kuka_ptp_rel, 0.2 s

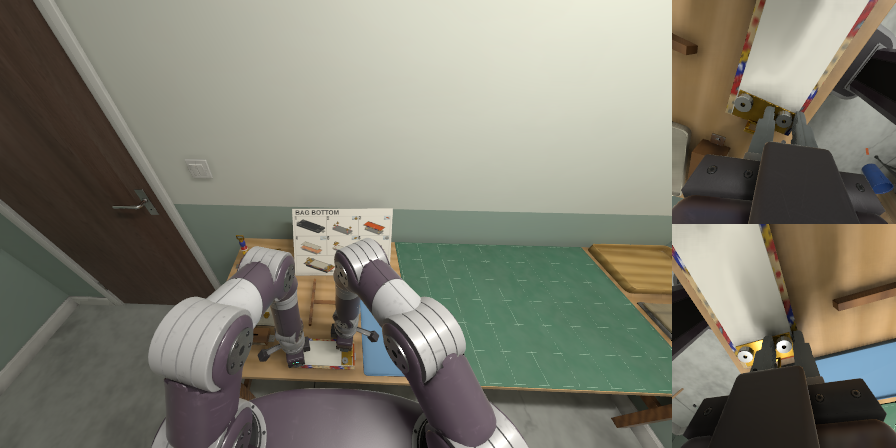R joints -31 59 24 97 -36 1 -18, 354 -17 42, 1 0 -100, 99 -10 1, 25. L joints -12 31 68 85 3 -5 -65, 302 139 43, 0 0 -100, -96 -26 0, 25. Torso joints 842. Base. Camera 25 3 923, 72 2 -69, 3 -100 0

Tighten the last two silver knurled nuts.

R: PTP_REL {A1 0.00, A2 0.08, A3 -0.13, A4 0.06, A5 0.01, A6 0.00, A7 -0.02}
L: PTP_REL {A1 0.10, A2 0.59, A3 -0.58, A4 0.26, A5 -0.38, A6 -0.24, A7 -10.91}
L: GRIP(9.4)
